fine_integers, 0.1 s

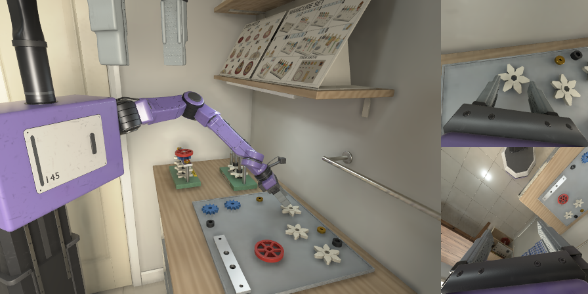R 508 -166 581, 0 0 -100, 0 100 0, 94. L 577 536 64, 61 21 -76, 33 -94 0, 59. Base. Camera 702 -416 572, -37 88 -30, 92 39 1
50844,-16571,58120,0,31414,-7,9400,57685,53595,6363,-28054,-4770,-10251,5863,0,0,0

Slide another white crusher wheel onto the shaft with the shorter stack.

50854,-16574,58112,-9,31419,-4,9400,57611,53558,4839,-28052,-4766,-10249,5863,1,-1,-4
